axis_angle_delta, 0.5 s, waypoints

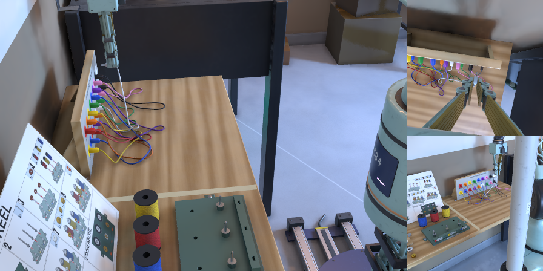R 822 -456 161, 0 2 -100, 3 -100 -2, 11. Base. Camera 649 902 766, -6 -83 -56, -100 9 -2

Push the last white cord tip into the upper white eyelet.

position: 1.7 -2.0 -2.6; rotation: -0.80 -0.34 -0.50 1.3; gripper: 0.0
base: 0.0 0.0 0.0
